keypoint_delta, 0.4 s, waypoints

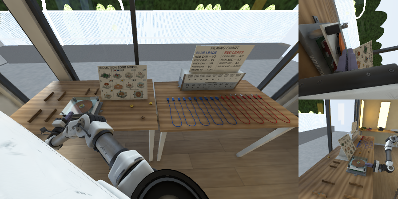R -549 549 444, -5 -1 100, 0 -100 -1, 3. Base. Camera 632, 0 68 73, 100 0 0

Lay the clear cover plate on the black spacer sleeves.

R501503499500493500500502500 B500500500
